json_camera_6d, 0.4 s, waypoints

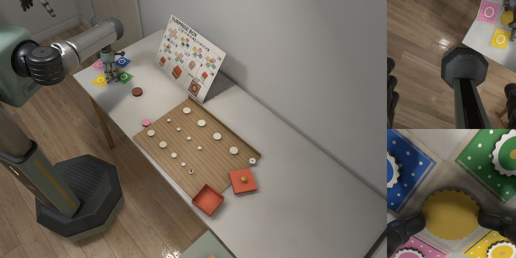R -473 -340 1754, -1 59 81, 19 79 -58, 57, tips 0 -39 134, 23 91 138, 0 36 132, -23 92 137. L -730 -567 1438, -1 58 82, 91 34 -23, 126, tips 0 76 145, 23 -74 147, 0 -74 147, -23 -74 147. Base. Camera 1252, 1 -58 -82
{"right": {"position": [-0.473, -0.340, 1.754], "rotation": [0.982, -0.146, 0.119, 0.188, 0.794, -0.579], "gripper": 0.057, "thumb": [0.000, -0.039, 0.134], "index": [0.023, 0.091, 0.138], "middle": [0.000, 0.036, 0.132], "ring": [-0.023, 0.092, 0.137]}, "left": {"position": [-0.730, -0.567, 1.438], "rotation": [0.416, -0.740, 0.528, 0.909, 0.344, -0.234], "gripper": 0.126, "thumb": [0.000, 0.076, 0.145], "index": [0.023, -0.074, 0.147], "middle": [0.000, -0.074, 0.147], "ring": [-0.023, -0.074, 0.147]}, "base": [0.000, 0.000, 0.000]}

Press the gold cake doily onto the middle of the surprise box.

{"right": {"position": [-0.474, -0.331, 1.762], "rotation": [0.982, -0.146, 0.120, 0.189, 0.789, -0.585], "gripper": 0.043, "thumb": [0.000, -0.034, 0.133], "index": [0.023, 0.091, 0.138], "middle": [0.000, 0.028, 0.130], "ring": [-0.023, 0.092, 0.137]}, "left": {"position": [-0.729, -0.567, 1.438], "rotation": [0.416, -0.741, 0.528, 0.909, 0.345, -0.233], "gripper": 0.126, "thumb": [0.000, 0.076, 0.145], "index": [0.023, -0.074, 0.147], "middle": [0.000, -0.074, 0.147], "ring": [-0.023, -0.074, 0.147]}, "base": [0.001, 0.000, 0.000]}
